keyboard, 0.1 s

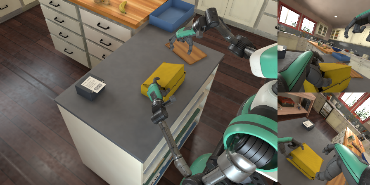R 204 728 899, 0 100 0, -90 0 44, 70, tips 15 4 124, 24 89 125, 7 89 125, -10 40 66, -21 39 59. L 124 890 819, 48 39 78, 67 41 -62, 41, tips 16 -8 125, 15 -85 125, 6 -44 74, -10 -40 66, -21 -39 60. Base. Camera 1871, 0 76 65, 100 0 0

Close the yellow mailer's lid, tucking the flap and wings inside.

R> x1 L> a2 r9 w1 x1
